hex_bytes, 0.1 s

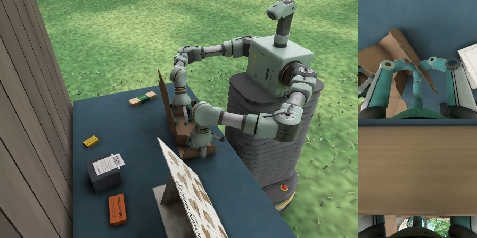R -1 829 1064, 9 91 -40, 95 -20 -24, 68, tips 0 -42 145, 36 22 144, -37 21 145. L 62 794 813, -5 98 20, 23 21 -95, 1, tips 0 12 131, 5 -3 132, -6 -3 131. Base. Camera 853, -2 61 79, 100 3 0

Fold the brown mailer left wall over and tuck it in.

8037FE80680080080079D8008008008008008008008008008007A07B679E7FC805EC0800800800800800800800800800800800800
